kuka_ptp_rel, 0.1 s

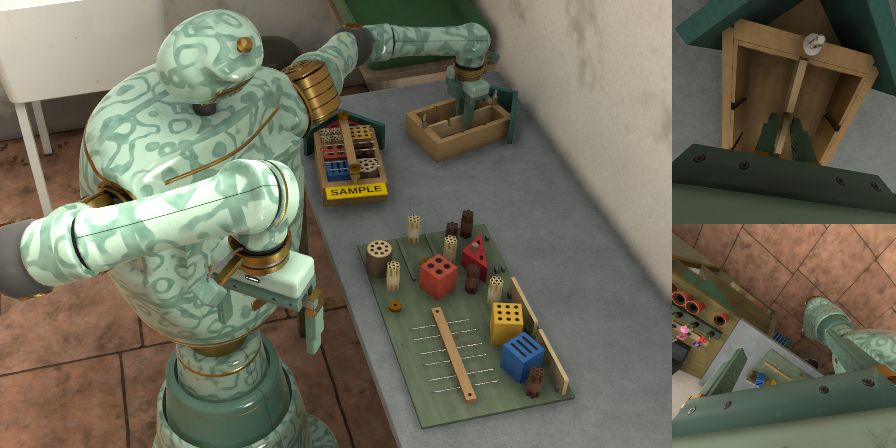R joints 148 41 -113 86 -103 135 -113, 440 -261 456, -1 0 -100, -96 -26 1, 110. L joints 124 122 -116 65 109 -99 44, 85 763 44, -1 -1 -100, 92 -39 0, 19. Torso joints 347. Base. Camera 968 -748 1262, -48 57 -67, 77 64 -2

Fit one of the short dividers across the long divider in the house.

L: PTP_REL {A1 -1.14, A2 -0.01, A3 1.41, A4 0.71, A5 0.68, A6 -0.94, A7 0.74}
